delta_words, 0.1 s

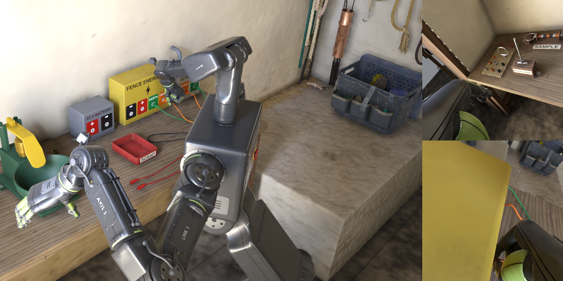R -100 1131 2008, -26 96 8, 77 16 62, 0, tips 4 52 119, 16 58 126, 7 46 62, -10 43 56, -22 42 51. L -316 858 947, -1 98 18, 99 -1 13, 96, tips 15 12 123, 21 -106 124, 4 -106 125, -13 -107 122, -28 -104 102. Base. Camera 1181, 4 55 84, 100 -8 0

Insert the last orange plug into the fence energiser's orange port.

R left 25 up 4 away 4 tipaway 1 ccw 1 tipleft 2t515521489i508466482m500499501r500500500l501500500 L left 2 down 1 away 1 tipaway 0
